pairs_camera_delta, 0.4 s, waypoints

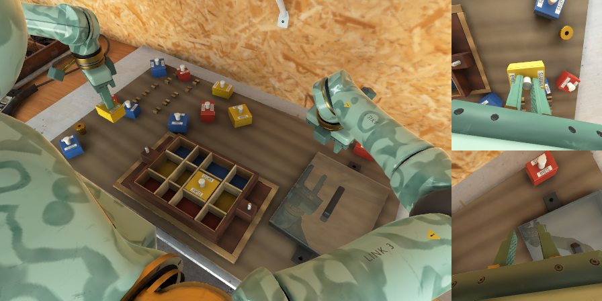R 263 -20 704, 27 40 87, 65 60 -48, 36. L -319 -133 754, -1 63 78, -60 -62 50, 15. Base. Camera 639, 0 -63 -78

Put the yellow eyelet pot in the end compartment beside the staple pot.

R: position x=+116 y=-26 z=+25 rotation rx=+2.5 ry=+7.4 rz=+3.6 | L: position x=+96 y=+57 z=-50 rotation rx=-0.2 ry=+18.0 rz=+22.0 grip=-6 | base forward=+0 left=+0 turn_left=+0.0
